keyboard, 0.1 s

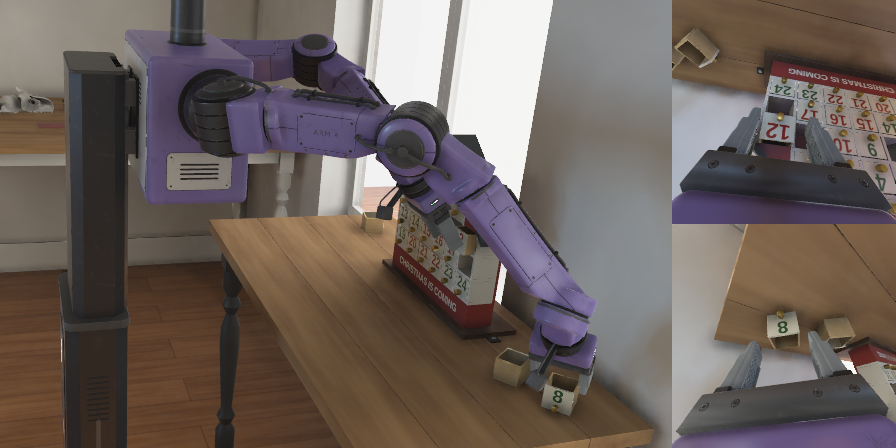R 434 652 1196, 26 82 51, -90 0 45, 66. L 262 526 1492, 54 82 20, -35 -1 94, 63. Base. Camera 1505, 3 33 94, 100 -9 0

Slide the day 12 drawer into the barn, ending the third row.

L> d10 w5
